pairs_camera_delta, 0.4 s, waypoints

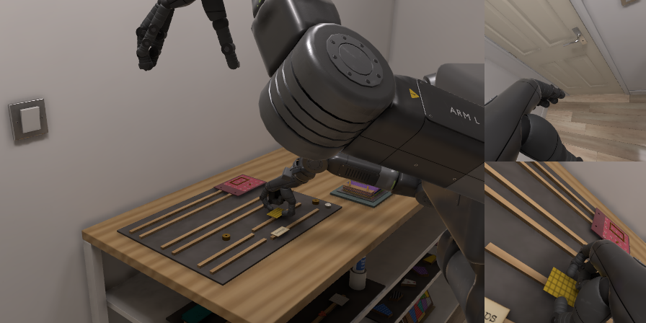R 98 147 1412, -1 94 35, -76 -23 60, 18, tips 17 23 107, 17 69 108, 7 43 69, -10 40 61, -21 40 56. L -72 -142 710, 0 94 35, 100 3 -8, 96, tips 15 12 123, 21 -106 124, 4 -106 125, -13 -107 122, -28 -104 102. Base. Camera 646, 0 -94 -35

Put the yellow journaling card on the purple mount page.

R: position x=+0 y=-23 z=-8 rotation rx=+0.0 ry=-0.5 rz=-0.3 grip=-15 thumb thumb_x=+0 thumb_y=+4 thumb_z=-1 index index_x=+0 index_y=-5 index_z=-2 middle middle_x=+0 middle_y=+0 middle_z=-4 ring ring_x=+0 ring_y=+1 ring_z=-3 little little_x=+0 little_y=+1 little_z=-3 | L: position x=+0 y=+0 z=+0 rotation rx=+0.0 ry=+0.0 rz=+0.1 | base forward=+0 left=+0 turn_left=+0.0
